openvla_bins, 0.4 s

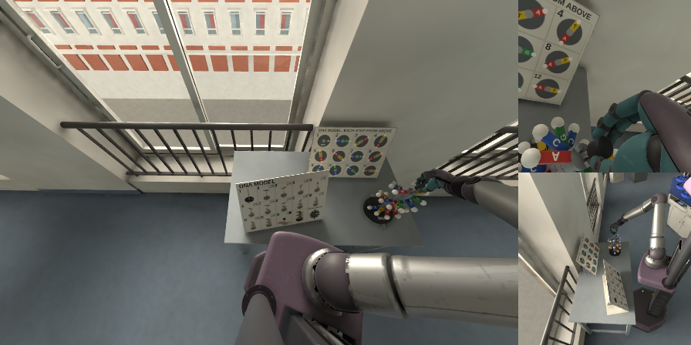R 646 58 689, 4 49 87, 49 -77 41, 15, tips 14 33 124, 25 62 125, 6 63 125, -10 43 56, -22 41 51. Base. Camera 922, 0 -51 -86

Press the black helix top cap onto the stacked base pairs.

128 136 142 128 128 128 1 128 128 128 128 128 128 128 128 128 128 128 128 128 128 128 128 128 128
